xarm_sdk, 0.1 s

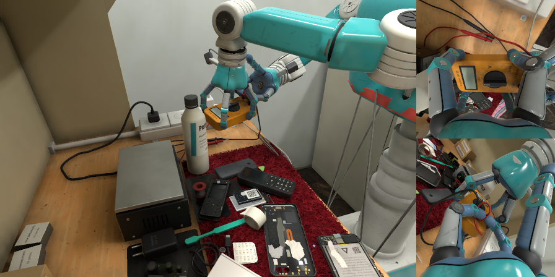R 526 -78 146, 88 47 -7, 47 -86 18, 2, tips 0 -10 110, 96 0 109, 0 6 111, -75 0 122. L 573 -51 120, 6 -13 -99, -46 -89 8, 93, tips 0 54 122, 53 0 123, 0 -52 123, -50 0 123. Camera 752 512 411, -18 -83 -52, -96 26 -7
right.set_servo_cartesian([526.3, -77.9, 145.7, 111.1, -78.7, 97.3])
right.set_gripper_position(12)
right.move_thumb(0.0, -9.5, 110.4)
right.move_index(95.9, 0.0, 108.9)
right.move_middle(0.0, 5.7, 111.0)
right.move_ring(-75.0, 0.0, 121.8)
left.set_servo_cartesian([573.0, -51.4, 119.7, 175.2, -6.4, -26.8])
left.set_gripper_position(628)
left.move_thumb(0.0, 54.4, 122.5)
left.move_index(52.7, 0.0, 123.4)
left.move_middle(0.0, -52.2, 123.1)
left.move_ring(-50.4, 0.0, 123.3)

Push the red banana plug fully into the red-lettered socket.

right.set_servo_cartesian([526.8, -79.3, 139.6, 112.4, -78.6, 95.9])
right.set_gripper_position(0)
right.move_thumb(0.0, 5.7, 96.6)
right.move_index(98.1, 0.0, 107.1)
right.move_middle(0.0, -18.1, 86.6)
right.move_ring(-75.1, 0.0, 121.8)
left.set_servo_cartesian([572.6, -51.2, 122.6, 174.6, -6.2, -26.8])
left.set_gripper_position(528)
left.move_thumb(0.0, 18.6, 115.5)
left.move_index(4.9, 0.0, 109.4)
left.move_middle(0.0, -3.9, 107.7)
left.move_ring(-1.8, 0.0, 105.8)
